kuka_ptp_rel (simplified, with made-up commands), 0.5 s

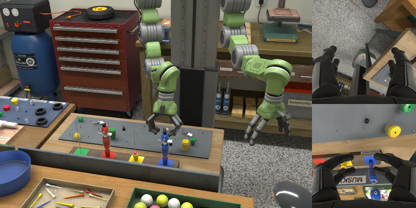R joints -24 13 7 96 127 128 70, 530 -28 103, 26 -2 -97, 6 100 0, 42, tips 18 -29 131, 18 29 130, -18 29 130, -18 -29 130. L joints 20 5 63 40 127 138 -130, 538 366 162, 0 1 -100, 53 -85 -1, 126, tips 18 74 147, 18 -74 147, -18 -74 147, -18 74 147. Torso joints 825. Base. Camera 1589 222 871, -84 -22 -50, -24 97 -2

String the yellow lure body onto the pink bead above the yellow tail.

R: PTP_REL {A1 -5.55, A2 11.04, A3 -4.93, A4 -16.63, A5 5.19, A6 1.01, A7 7.09}
R: GRIP(42.2)
L: PTP_REL {A1 -0.03, A2 -0.32, A3 0.30, A4 0.15, A5 -0.12, A6 0.15, A7 -0.08}
